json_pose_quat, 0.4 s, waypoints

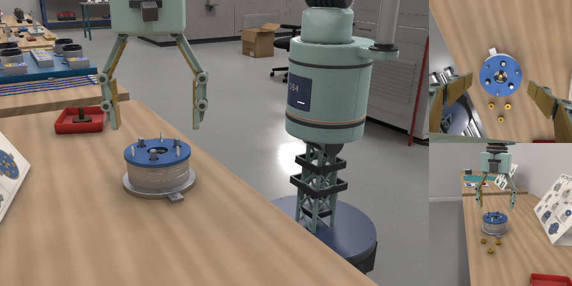R 826 425 977, 0 0 -100, 88 -47 0, 138. Camera 1084 1135 1231, -44 -82 -37, -88 48 -1
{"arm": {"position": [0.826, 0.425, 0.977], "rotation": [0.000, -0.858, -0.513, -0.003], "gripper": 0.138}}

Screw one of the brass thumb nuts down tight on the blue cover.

{"arm": {"position": [0.790, 0.374, 0.981], "rotation": [0.001, -0.708, -0.706, -0.001], "gripper": 0.070}}
